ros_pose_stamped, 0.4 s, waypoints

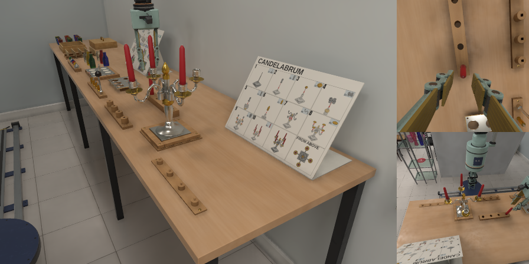R 890 109 183, 0 0 -100, -97 25 0, 44. Base. Camera 420 -1202 507, 43 78 -45, 87 -49 -2
pose: {position: {x: 0.8901, y: 0.1092, z: 0.1825}, orientation: {x: -0.612, y: 0.791, z: 0.000, w: 0.002}}
gripper: {position: 0.0439}
base: {forward: 0.0000, left: 0.0000, turn_left: 0.000}

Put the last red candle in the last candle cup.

pose: {position: {x: 0.8898, y: 0.1092, z: 0.0732}, orientation: {x: -0.612, y: 0.791, z: 0.001, w: 0.002}}
